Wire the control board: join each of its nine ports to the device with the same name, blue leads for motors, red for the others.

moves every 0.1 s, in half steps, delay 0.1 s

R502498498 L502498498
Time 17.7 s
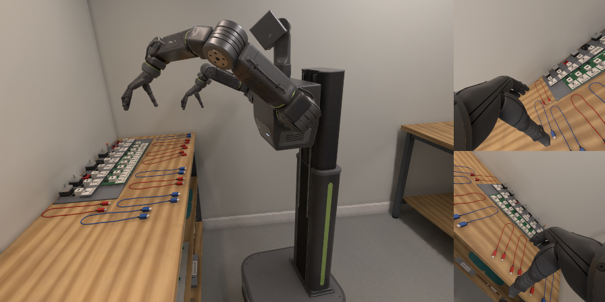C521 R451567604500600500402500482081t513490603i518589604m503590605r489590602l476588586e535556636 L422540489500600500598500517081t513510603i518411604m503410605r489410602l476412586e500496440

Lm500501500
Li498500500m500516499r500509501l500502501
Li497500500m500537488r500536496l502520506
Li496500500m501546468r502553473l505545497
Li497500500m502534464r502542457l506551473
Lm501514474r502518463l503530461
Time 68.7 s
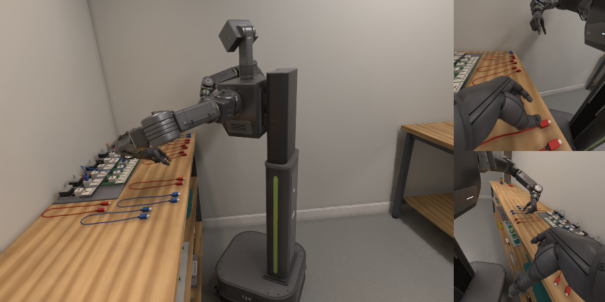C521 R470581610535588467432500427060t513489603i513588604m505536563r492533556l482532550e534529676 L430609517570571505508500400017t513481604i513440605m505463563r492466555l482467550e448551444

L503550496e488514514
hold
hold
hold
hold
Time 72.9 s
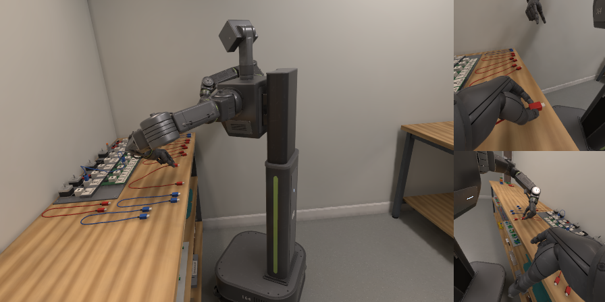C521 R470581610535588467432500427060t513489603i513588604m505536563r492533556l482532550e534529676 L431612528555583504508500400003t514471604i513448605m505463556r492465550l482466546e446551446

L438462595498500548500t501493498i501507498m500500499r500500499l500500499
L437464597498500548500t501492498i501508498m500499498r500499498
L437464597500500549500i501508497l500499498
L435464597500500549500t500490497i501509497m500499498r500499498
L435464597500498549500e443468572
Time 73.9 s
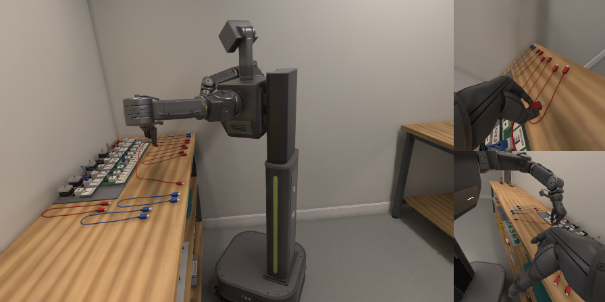C521 R470581610535588467432500427060t513489603i513588604m505536563r492533556l482532550e534529676 L404600565496600501508502400003t514470604i513448605m506462553r491464547l481465543e426542469

L435468597500500549500
L433470598498500548500
L428478604498500548500
L423486609498500548500e474492617
L420500614498500546500e479504626
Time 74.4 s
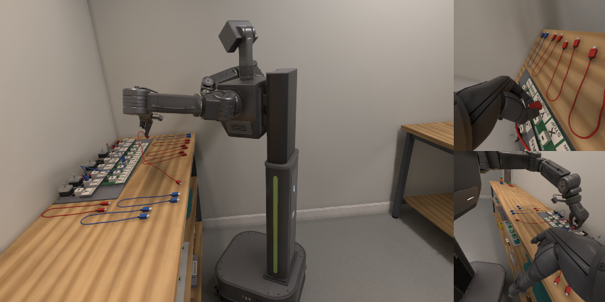C521 R470581610535588467432500427060t513489603i513588604m505536563r492533556l482532550e534529676 L389594584464593500506503400003t514470604i513448605m506462553r491464547l481465543e419537487

L417510618499500544500e486514633
L415524618499500542500
L415532618500498538500
L416540614498498534500
L421544607499498530500
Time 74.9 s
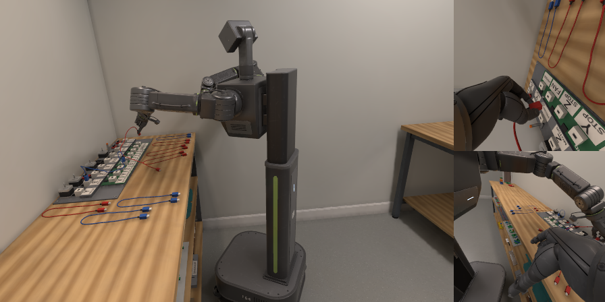C521 R470581610535588467432500427060t513489603i513588604m505536563r492533556l482532550e534529676 L372597608440580499506503400002t514470604i513448605m506462553r491464547l481465543e416540513

L435552586500500526500
L453560561501500520500
L472566536500500514500
L488566514
L496554501
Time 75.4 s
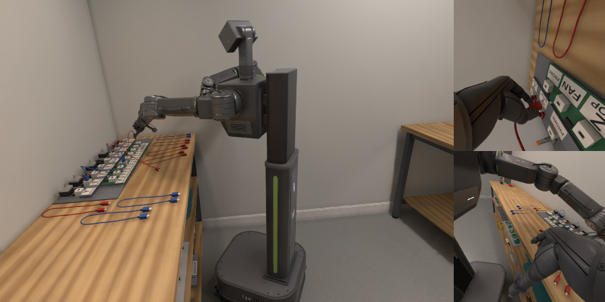C521 R470581610535588467432500427060t513489603i513588604m505536563r492533556l482532550e534529676 L361608623430571498506503400002t514470604i513448605m506462553r491464547l481465543e421552535

L499536496t499492498i501508498
L501518496t499496499i501504499
Lt499497499m500501502r500500502l501500501
Lm500501503l501501502
Li500504499r500501502
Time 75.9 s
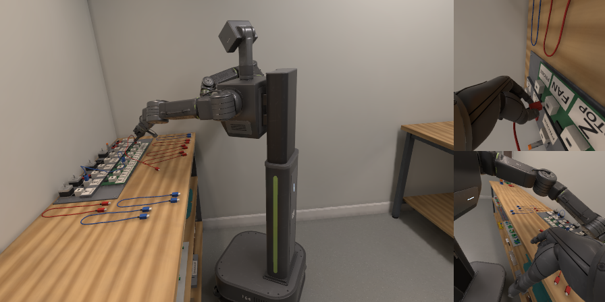C521 R470581610535588467432500427060t513489603i513588604m505536563r492533556l482532550e534529676 L360614624429570498506503400003t514471605i513448605m506463554r491464548l482465543e422558538

Lm500500502r500501502l500501502
hold
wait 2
L501498494
hold
L501496494
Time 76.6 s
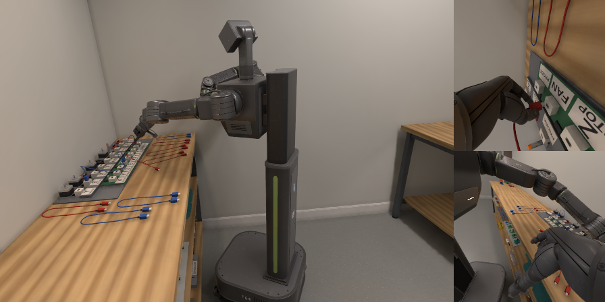C521 R470581610535588467432500427060t513489603i513588604m505536563r492533556l482532550e534529676 L360614623429570498506503400003t514471605i513448605m506463556r491465550l482466546e422558537

Le501496504
hold
L503498496
hold
hold
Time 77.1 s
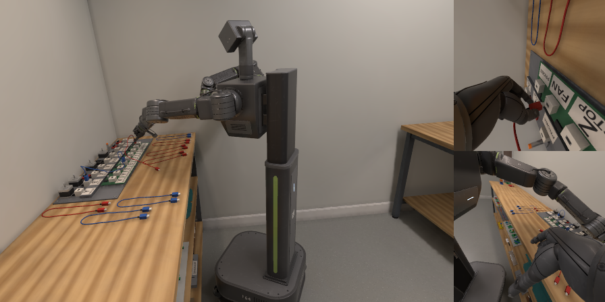C521 R470581610535588467432500427060t513489603i513588604m505536563r492533556l482532550e534529676 L360614623429570498506503400003t514471605i513448605m506463556r491465550l482466546e422557538

L503502494499498506500
L503504494496498510500
L503506494496498512500
L501506496
L503506496
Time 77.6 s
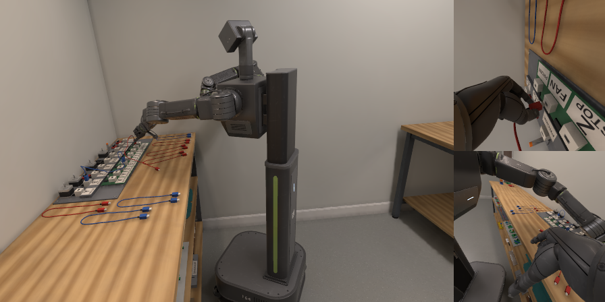C521 R470581610535588467432500427060t513489603i513588604m505536563r492533556l482532550e534529676 L360614623426567496506502400003t514471605i513448605m506463556r491465550l482466546e422558537

L501506496500502500500
L503506494502510500500
L501504494502518500500
L503502496500508500500
L500502498500492500500
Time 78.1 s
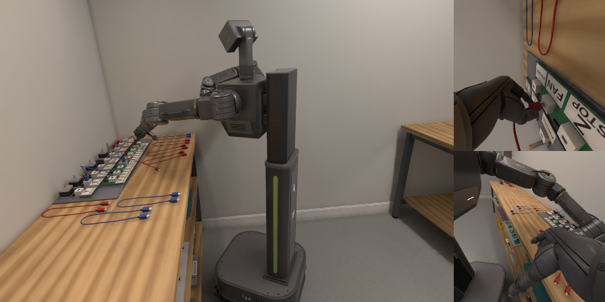C521 R470581610535588467432500427060t513489603i513588604m505536563r492533556l482532550e534529676 L360615623425566501501502400003t513471605i513448605m506463556r491465550l482466546e422559537

L502502500500474500500
L502502500500470500500
L502502500500484500500t501495499i501505499
L501500496500502500500t502494498i501506498r500500499l501499499
L503500496500510500500t502493498i501507498m500500499r500499499
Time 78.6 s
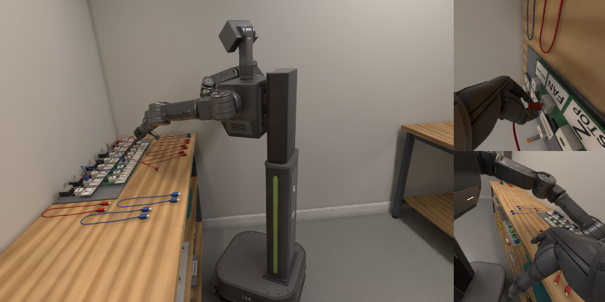C521 R470581610535588467432500427060t513489603i513588604m505536563r492533556l482532550e534529676 L360616623426566491513502401003t513471605i513448605m506463556r491465550l482466546e424560539

Lt502492497i501508497m500500498r500499498l500499498
L501500496t502491497i502509497
Lm500499498r500499498
Li501509497l500500499
hold
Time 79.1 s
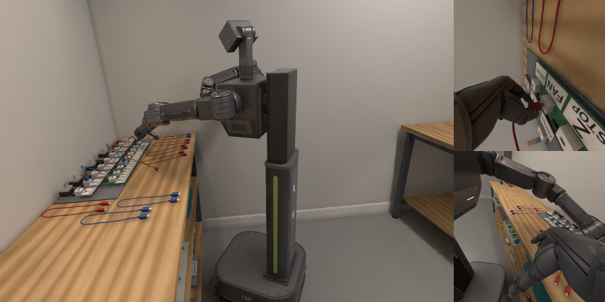C521 R470581610535588467432500427060t513489603i513588604m505536563r492533556l482532550e534529676 L360616623426566495509502400003t513471604i513449605m506462554r491464548l481465544e423560538

Lt503482493i503517493
L501500496500500498500t504472486i505527486r500501500l501500500
Lt504468483i506530483
L501502496502498498500i506530483
L501504496506496499500t505470484r500499499
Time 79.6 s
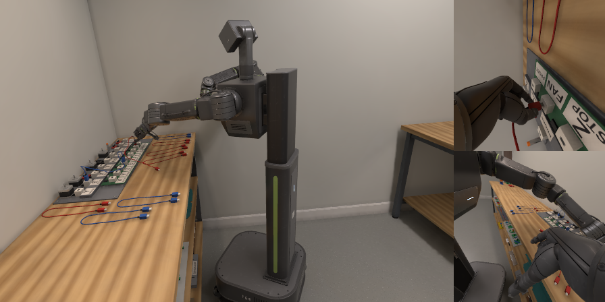C521 R470581610535588467432500427060t513489603i513588604m505536563r492533556l482532550e534529676 L360616623426567495509502400001t513469604i514449605m506462553r492465548l482465543e423560538

L501506496508492499500m500500499
L501508496508492499500
L501508496508492499500
L501508496
hold
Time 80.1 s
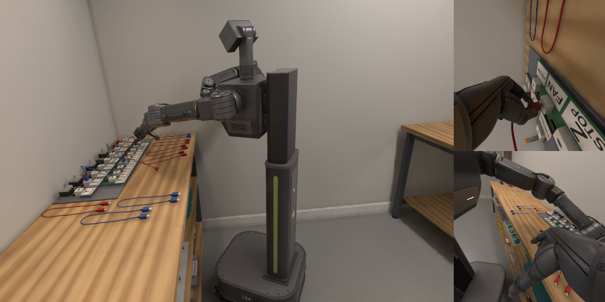C521 R470581610535588467432500427060t513489603i513588604m505536563r492533556l482532550e534529676 L360616623426568495513507401001t513469604i513449604m506462553r492464547l482465543e423562538

hold
hold
L500506498496498499500
L500508500492498499500
hold
L498510498496498499500
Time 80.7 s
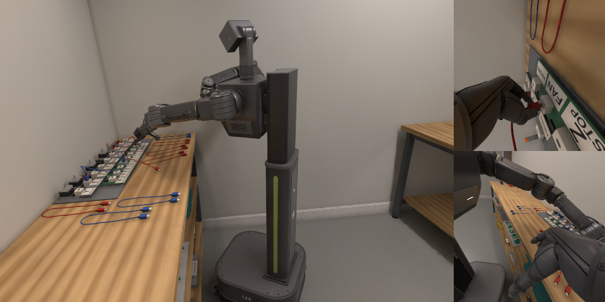C521 R470581610535588467432500427060t513489603i513588604m505536563r492533556l482532550e534529676 L360617623427567493515506401001t512469604i513449604m506462553r492464547l482465543e424562538

L499510496500496498500t508470483
L499512496502496498500
L499512496504496499500
L499514496
L499516496504496501500
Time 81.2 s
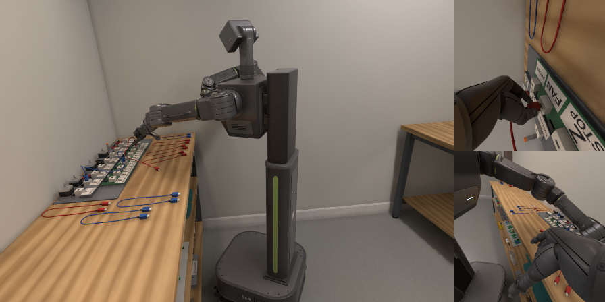C521 R470581610535588467432500427060t513489603i513588604m505536563r492533556l482532550e534529676 L360617623427568492516505402001t512469603i513449604m506462552r492464547l482465543e424563540

L499516496
L499518496
L499514496
L499512496500498498500
hold
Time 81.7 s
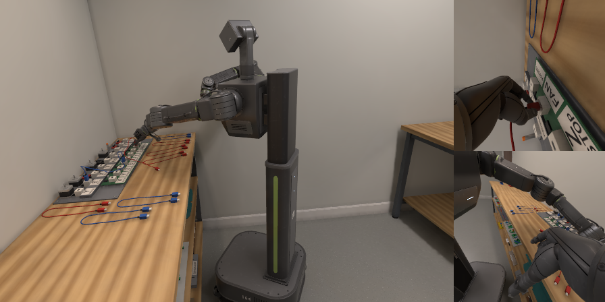C521 R470581610535588467432500427060t513489603i513588604m505536563r492533556l482532550e534529676 L360618623427567492518507402000t511469603i513449604m506462552r492464547l482465543e424564539

hold
Lt510470484
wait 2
L499506496
L499502496e501494504
L499498496
L499494496500500500500
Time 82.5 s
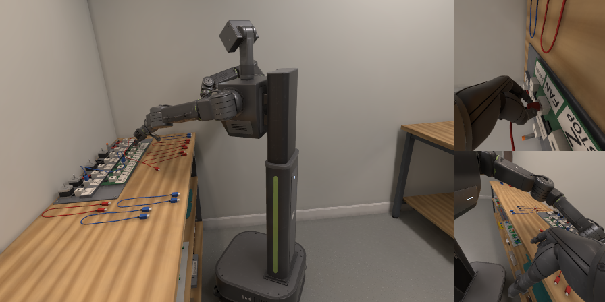C521 R470581610535588467432500427060t513489603i513588604m505536563r492533556l482532550e534529676 L360618623427568491519508402001t512469603i513449604m506462552r492464547l482465543e424564540

hold
hold
hold
R510504516498512500500t500503501i499497501 Lt507476489i505523489
R516510537496524499500t500508501i499491501 L501498496t502492497i501508497
